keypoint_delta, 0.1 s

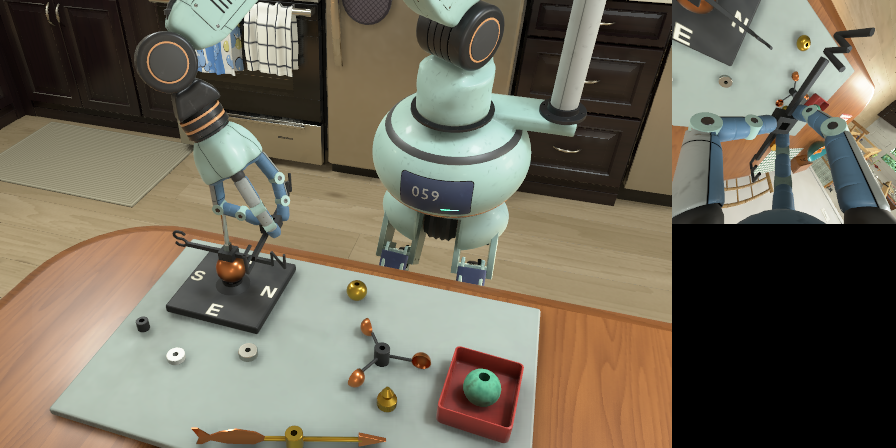R -98 490 686, 47 88 -12, 85 -48 -20, 24, tips 0 -18 133, 19 9 151, -19 9 152. Base. Camera 720, 0 59 81, 100 1 0

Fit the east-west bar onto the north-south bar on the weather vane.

R472465531512493493487507497t500501500i492499498m509498497 B500500500
